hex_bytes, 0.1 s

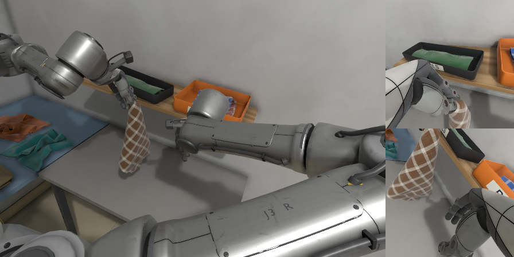R 26 446 516, -2 100 -5, -21 4 98, 44, tips 14 20 134, 25 81 135, 7 81 135, -11 81 131. L -149 346 607, 41 90 10, 27 -1 -96, 0, tips 17 -43 135, 27 -52 135, 7 -53 136, -12 -51 132. Base. Camera 752, 7 57 82, 99 -13 0

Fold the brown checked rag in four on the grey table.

7A680181F7E77FE8749208008008008008008008008008008008008008077FD7FE7FE7AC7F9FFF800800800800800800800800800800800800800800800
